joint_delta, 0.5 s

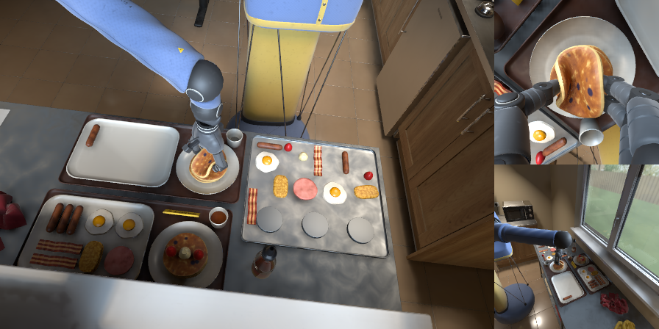R joints 100 50 -123 122 -66 -7 -61, 598 -291 81, -1 -1 -100, -76 -65 2, 45, tips 0 -35 177, 15 31 178, -15 34 178. Torso joints 752. Base. Camera 1116 -227 938, -51 6 -86, -1 100 7

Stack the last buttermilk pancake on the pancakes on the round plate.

R493500499497505493497524t500488500i500515500m500511500 T497 B500500500
